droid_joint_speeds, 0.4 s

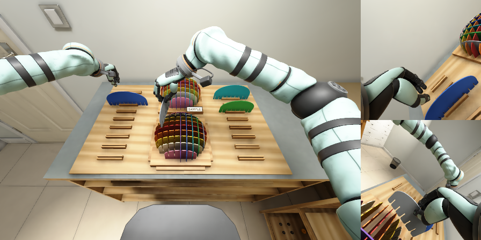R joints 84 37 -55 92 125 -76 -2, 465 52 1065, -5 13 -99, -2 99 13, 0, tips 15 38 101, 18 48 104, 5 46 102. L joints 87 71 -81 90 79 -57 68, 640 292 1010, 12 0 -99, -99 0 -12, 11, tips 12 -28 104, 18 -51 105, 4 -51 105. Torso joints 250. Base. Head 0 45. Camera 137 1 1369, 62 0 -78, 0 -100 0

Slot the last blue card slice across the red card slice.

[-0.04, -0.20, -0.07, 0.04, -0.14, 0.09, -0.02, 1.00, 0.000, 0.000, 0.000, 0.000, 0.000, 0.000, 0.000, 0.000, 0.000, 0.00, 0.00, 0.00, 0.00, 0.00, 0.00, 0.00, 0.87, 0.000, 0.000, 0.000, 0.000, 0.000, 0.000, 0.000, 0.000, 0.000, 0.000, 0.000, 0.000, 0.000, 0.00, 0.00]
